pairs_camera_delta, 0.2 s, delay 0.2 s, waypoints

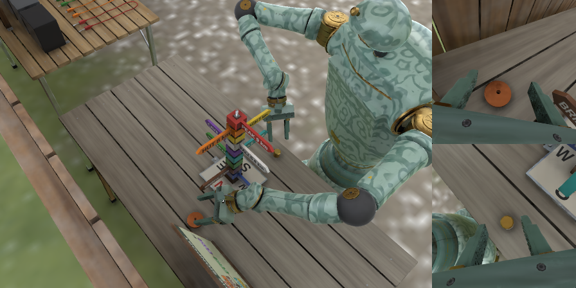R 229 -25 1335, 10 93 35, -99 14 -9, 50. L -52 213 1171, -82 27 50, 9 -81 58, 76. Base. Camera 1871, -1 -58 -81

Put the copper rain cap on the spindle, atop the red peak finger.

R: position x=-1 y=+0 z=+0 rotation rx=-0.1 ry=+0.4 rz=+0.2 | L: position x=-20 y=+29 z=+41 rotation rx=-0.3 ry=+0.3 rz=+0.3 | base forward=+0 left=+0 turn_left=+0.0
